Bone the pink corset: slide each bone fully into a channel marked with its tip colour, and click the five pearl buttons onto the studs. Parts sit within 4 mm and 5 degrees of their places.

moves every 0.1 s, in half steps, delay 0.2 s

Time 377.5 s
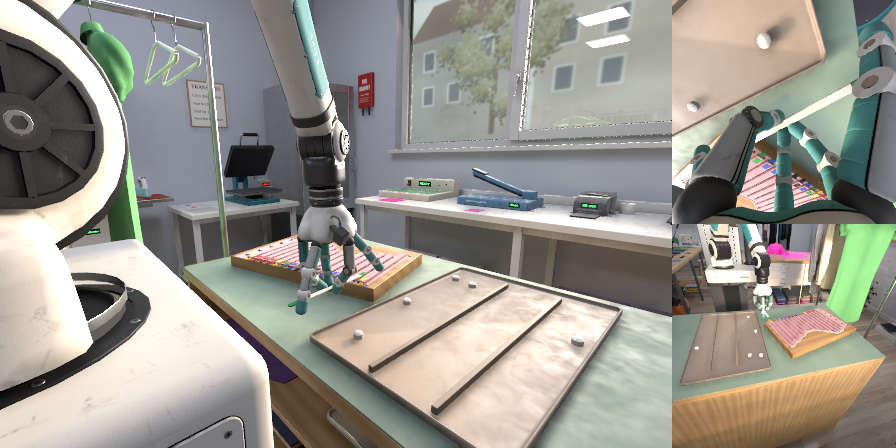C512 R491559392502600503421500562010t500487647i605466635m508510647r492510647l394466635e467419328

R488504497
R495500497
hold
hold
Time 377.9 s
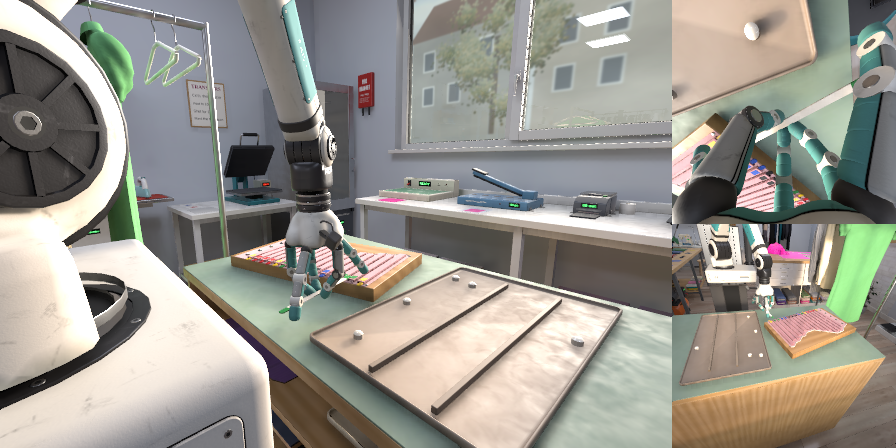C512 R488561392502600502418500557010t500487647i605466635m508510647r492510647l394466635e466419329

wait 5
R502504501500498500500
R501510502
R501514502
R501516498
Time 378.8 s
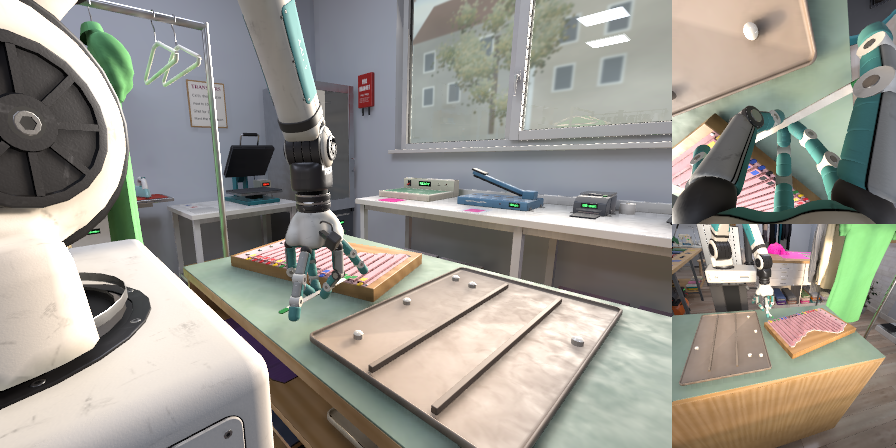C512 R488561392502600502417500556010t500487647i605466635m508510647r492510647l394466635e466420330

R501514496
R501510496
R499504498
R499500498
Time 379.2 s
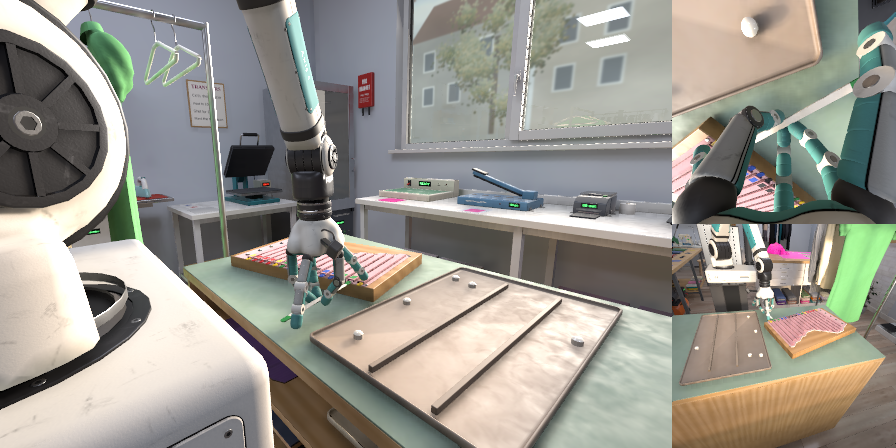C512 R488565393502600502417500556010t500487647i605466635m508510647r492510647l394466635e467421333

hold
hold
hold
R503498503
R506498508
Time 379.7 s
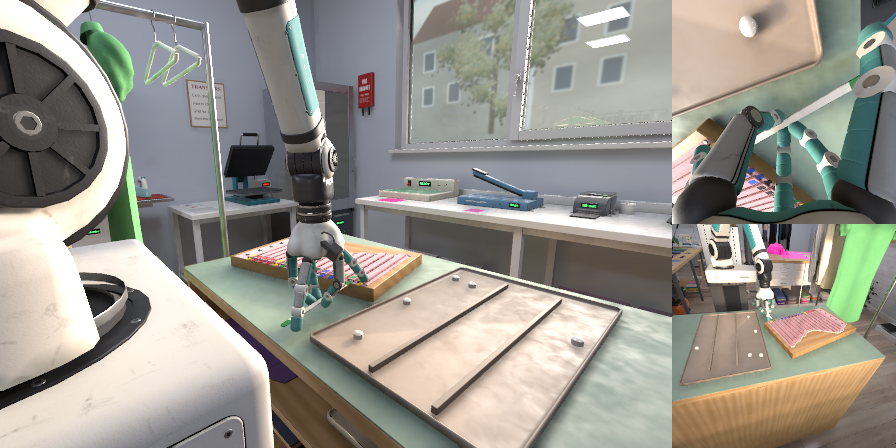C512 R488565393502600502417500556010t500487647i605466635m508511647r492510647l394466635e467421333

R510498511
R511496513
R517494523502500499500
R523494533504500499500
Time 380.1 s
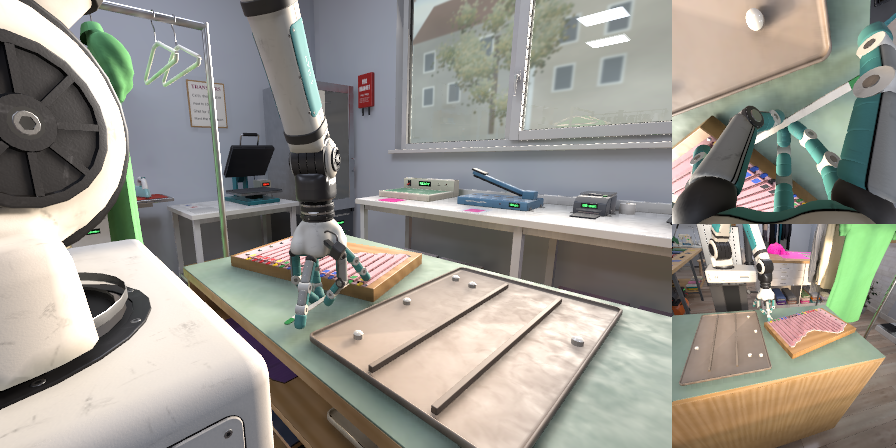C512 R490565395502600502417500556010t500487647i605466635m508511647r492510647l394466635e468422334

R532494543
R537496549502500499500
R532498545
R524498535
